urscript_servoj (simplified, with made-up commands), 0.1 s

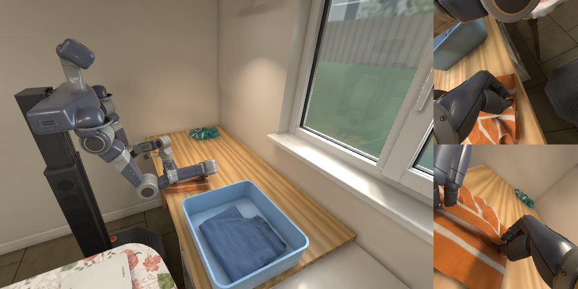R joints 8 32 1 64 52 -93 -85, 529 -113 827, 5 26 -97, 17 95 26, 0, tips 16 35 124, 22 49 125, 3 46 125, -13 47 121, -28 49 109. L joints -33 21 -12 91 16 -93 -31, 339 -91 825, -4 25 -97, -17 95 26, 0, tips 13 -36 125, 19 -51 126, 2 -49 127, -13 -47 121, -28 -49 109. Torso joints 592. Base. Camera 208 -1024 1542, 37 81 -46, 91 -42 0
right: servoj([0.1456, 0.5566, 0.0105, 1.1175, 0.9042, -1.6171, -1.4809])
right: rq_move(255)
right: set_thumb([0.016, 0.035, 0.124])
right: set_index([0.022, 0.049, 0.125])
right: set_middle([0.003, 0.046, 0.125])
right: set_ring([-0.013, 0.047, 0.121])
right: set_little([-0.028, 0.049, 0.109])
left: servoj([-0.5820, 0.3615, -0.2113, 1.5966, 0.2878, -1.6214, -0.5443])
left: rq_move(255)
left: set_thumb([0.013, -0.036, 0.125])
left: set_index([0.019, -0.051, 0.126])
left: set_middle([0.002, -0.049, 0.127])
left: set_ring([-0.013, -0.047, 0.121])
left: set_little([-0.028, -0.049, 0.109])
set_torso([0.592])
set_base([0.000, 0.000, 0.0000])

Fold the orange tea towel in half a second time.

right: servoj([0.1462, 0.5609, 0.0110, 1.1121, 0.9043, -1.6178, -1.4815])
right: set_thumb([0.018, 0.062, 0.113])
right: set_index([0.019, 0.031, 0.116])
right: set_middle([0.005, 0.039, 0.121])
right: set_little([-0.027, 0.049, 0.109])
left: servoj([-0.5822, 0.3612, -0.2111, 1.5957, 0.2893, -1.6233, -0.5424])
left: rq_move(254)
left: set_thumb([0.019, -0.068, 0.110])
left: set_index([0.020, -0.033, 0.117])
left: set_middle([0.005, -0.039, 0.121])
left: set_ring([-0.013, -0.048, 0.121])
set_base([0.000, 0.000, -0.0001])
